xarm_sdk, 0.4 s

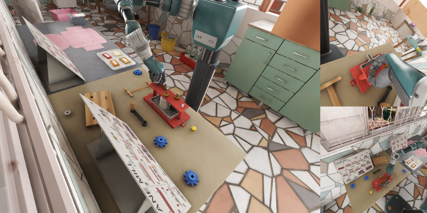R 405 -43 120, 0 0 -100, -36 93 0, 21, tips 16 29 124, 24 64 126, 6 65 125, -10 41 57, -22 41 52. Base. Camera 913 372 592, -58 -41 -71, -67 74 11
arm.set_servo_cartesian([405.4, -43.4, 120.2, -179.8, -0.1, -159.1])
arm.set_gripper_position(186)
arm.move_thumb(16.0, 28.7, 124.0)
arm.move_index(23.9, 64.0, 125.6)
arm.move_middle(6.1, 65.5, 125.0)
arm.move_ring(-9.9, 41.4, 57.3)
arm.move_little(-21.8, 40.9, 51.8)
base.move(0.0, 0.0, 0.0)

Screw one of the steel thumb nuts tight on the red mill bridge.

arm.set_servo_cartesian([407.7, -43.1, 120.0, -179.9, 0.0, -189.7])
arm.set_gripper_position(55)
arm.move_thumb(16.7, 44.0, 119.7)
arm.move_index(22.2, 55.7, 123.1)
arm.move_middle(5.5, 57.6, 122.1)
arm.move_ring(-10.0, 41.9, 56.6)
arm.move_little(-21.3, 40.5, 52.2)
base.move(0.2, 0.0, 0.0)
